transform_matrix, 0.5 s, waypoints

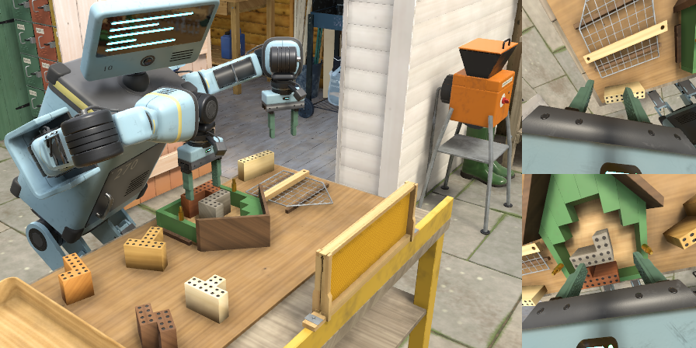R 386 -93 117, 0 1 -100, -22 -98 -1, 83. L 451 233 161, 0 0 -100, -72 -69 0, 53. Base. Camera 1091 -1177 754, -41 81 -42, 90 45 -1
right matrix: 0.975 -0.221 -0.001 0.386 -0.221 -0.975 0.006 -0.093 -0.002 -0.006 -1.000 0.117; gripper: 0.083
left matrix: 0.689 -0.725 0.000 0.451 -0.725 -0.689 0.000 0.233 0.000 0.000 -1.000 0.161; gripper: 0.053
base: 0.000 0.000 0.000

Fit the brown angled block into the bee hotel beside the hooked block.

right matrix: 0.935 -0.354 0.002 0.345 -0.354 -0.935 -0.002 -0.290 0.003 0.001 -1.000 0.117
left matrix: 0.689 -0.725 0.000 0.452 -0.725 -0.689 0.001 0.232 -0.001 -0.001 -1.000 0.161
